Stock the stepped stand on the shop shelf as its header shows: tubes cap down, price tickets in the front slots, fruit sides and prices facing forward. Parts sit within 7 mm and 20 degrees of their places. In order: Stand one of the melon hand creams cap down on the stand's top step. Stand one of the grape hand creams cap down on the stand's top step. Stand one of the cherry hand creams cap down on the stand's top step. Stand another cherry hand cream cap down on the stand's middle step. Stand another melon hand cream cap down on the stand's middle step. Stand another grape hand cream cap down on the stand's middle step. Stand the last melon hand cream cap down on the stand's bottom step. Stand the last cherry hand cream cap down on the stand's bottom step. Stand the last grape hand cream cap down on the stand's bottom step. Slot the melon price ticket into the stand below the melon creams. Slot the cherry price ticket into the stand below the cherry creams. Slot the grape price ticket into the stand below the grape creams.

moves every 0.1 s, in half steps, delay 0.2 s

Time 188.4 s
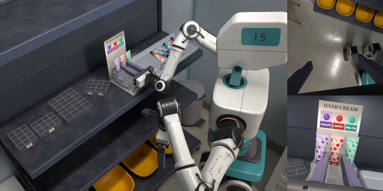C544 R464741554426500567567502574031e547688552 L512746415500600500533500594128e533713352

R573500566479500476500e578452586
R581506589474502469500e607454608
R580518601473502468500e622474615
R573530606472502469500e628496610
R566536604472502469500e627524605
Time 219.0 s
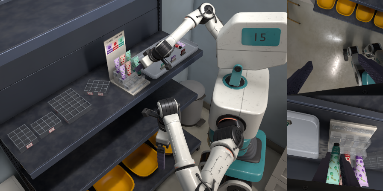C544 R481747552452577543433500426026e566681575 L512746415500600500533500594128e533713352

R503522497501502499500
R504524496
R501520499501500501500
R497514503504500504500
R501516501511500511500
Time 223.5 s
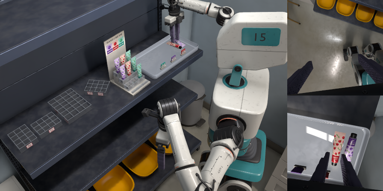C544 R538757631506599492570502571031e600703605 L512746415500600500533500594128e533713352

hold
R497510500
R497522500
R499534499
R499538499
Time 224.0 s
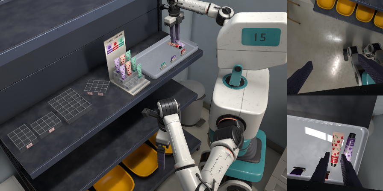C544 R537759631507600493570500571031e601704605 L512746415500600500533500594128e533713352

R499532499
R497522497
R497514497
R497508497501500501488
hold
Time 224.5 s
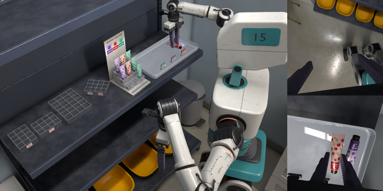C544 R537767630507600493570500571031e601707606 L512746415500600500533500594128e533713352

R500500500
hold
hold
hold
R500498500
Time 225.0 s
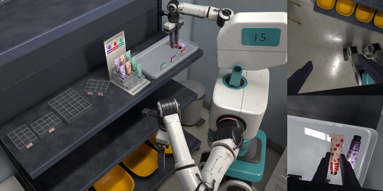C544 R537767630506600494570500571027e602707606 L512746415500600500533500594128e533713352

R500490500
R499478499500500500490
R493462487501500501500
R486452469504500504500e504476493
R473458439509500508500e511476494
R458468414513498513500e516482496
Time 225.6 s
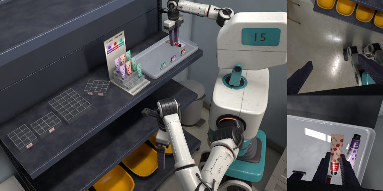C544 R535760627504600496571500571027e602704605 L512746415500600500533500594128e533713352

R451476398517498517500e513484496
R448478393517498520500e504482493
R448478393520498525500e499478490
R447478391524500530500e493472487
R448478390527500532500e480462480
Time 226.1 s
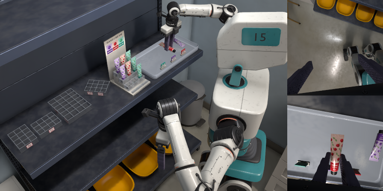C544 R522753600487598513570499572027e604698603 L512746415500600500533500594128e533713352

R448480390528498534500
R446478390531498537500
R446478393536498538500
R444478394537498539500e413430420
R441482397537498542500e399434395
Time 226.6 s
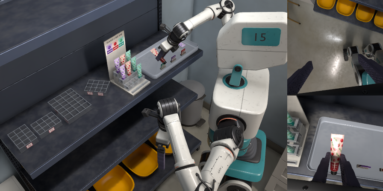C544 R508747571457580541569500572027e592684593 L512746415500600500533500594128e533713352

R429486407538498544500e383454373
R417490418541498544500e377482359
R412494433541498544500e385510358
R412500447536498541500e402534372
R425506476524498530500
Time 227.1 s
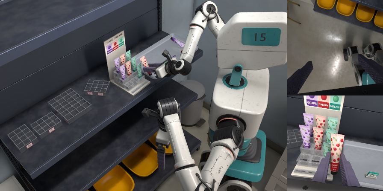C544 R487743547432537564568499573027e560675558 L512746415500600500533500594128e533713352

R442510505514498517500
R462510519507500507500
R479508519
R490504510
hold
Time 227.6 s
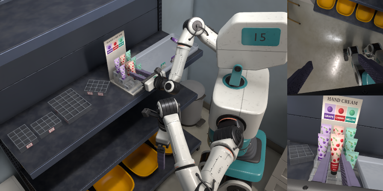C544 R473746545428517567568500573027e550683547 L512746415500600500533500594128e533713352

R500500503
hold
hold
hold
hold
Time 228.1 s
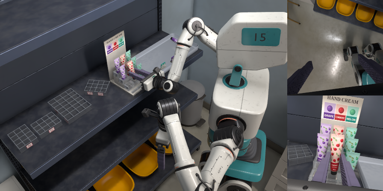C544 R473746546428517567568500573027e550683548 L512746415500600500533500594128e533713352

R500508500496500504500
R501516499493500507500
R503522497
R504522496
R501518499501500501500
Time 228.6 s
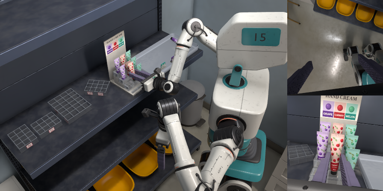C544 R473749546427517566568504573027e548685548 L512746415500600500533500594128e533713352

R499514501504500504500
R500516500510502513500
R506516494516500518510e473534456
R506512494516500515504
R504506496510500510500
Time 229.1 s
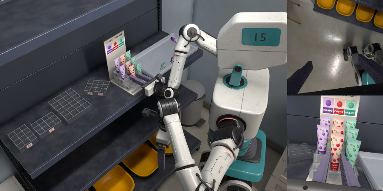C544 R474754545427506568568504573027e544691543 L512746415500600500533500594128e533713352

hold
hold
hold
hold
hold
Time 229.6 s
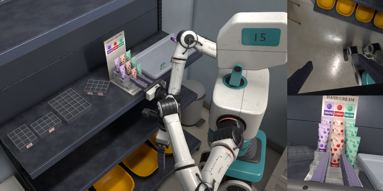C544 R474754544426500568568504574031e542694540 L512746415500600500533500594128e533713352

hold
hold
hold
hold
hold
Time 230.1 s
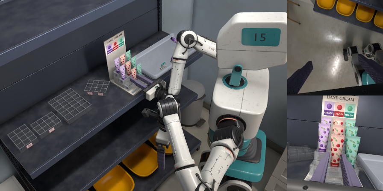C544 R474754545426500568568504574031e542694540 L512746415500600500533500594128e533713352

R504498496
R513498490
R523494480
R532490479499500499500
R545486497493500493500
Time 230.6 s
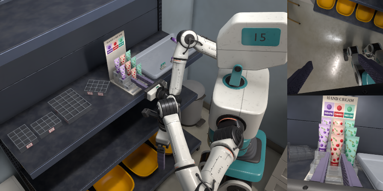C544 R477754542426500568568504574031e542693539 L512746415500600500533500594128e533713352

R555484524487500485505
R565480556480502477500
R574478582474502472500e594428621
R576486597473502470500e622438638
R571494604474502469500e639464641
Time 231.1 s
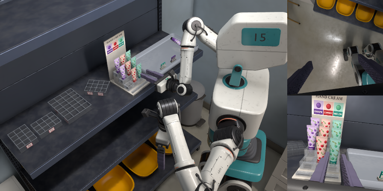C544 R493749552428522566568504573036e556680557 L512746415500600500533500594128e533713352

R561504609477502472500e649494633
R556508611480502477500e653522621
R557510613481502479500e658546605
R556510611483502480500
R553512606486502483500e636610581
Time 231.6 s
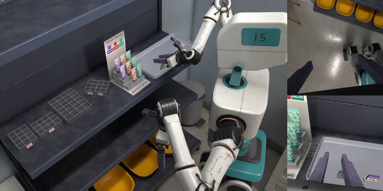C544 R510749582438552559570502572036e597681592 L512746415500600500533500594128e533713352

R547510600489502486500e608644567
R549510604491504489500e594660547
R553512611493504490500e582654522
R554512616493502490500
R556510617497502492500e561596490
